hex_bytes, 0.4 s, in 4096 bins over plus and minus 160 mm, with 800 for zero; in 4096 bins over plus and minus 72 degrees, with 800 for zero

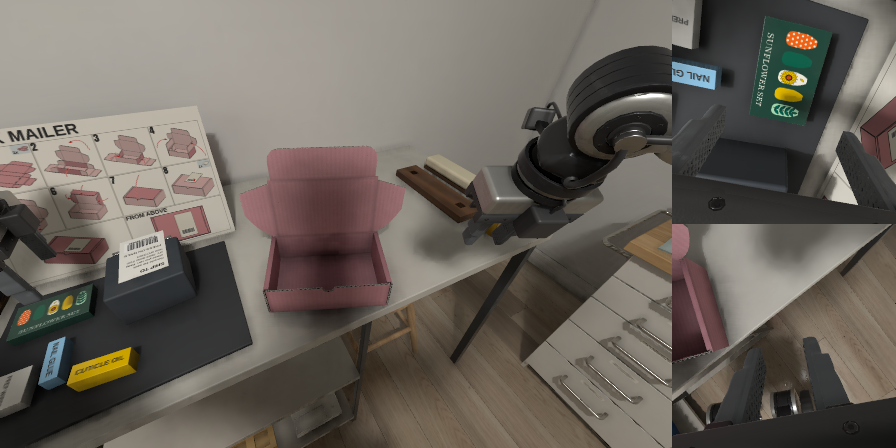R 213 255 281, 0 94 35, 100 0 1, 32. L -482 335 280, -1 100 0, -49 0 87, 92. Base. Head 0 40. Camera 1226, 0 64 77, 100 0 0

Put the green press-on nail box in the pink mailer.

800800800800800800B4893B802AD08057F67ED29B800800800800800
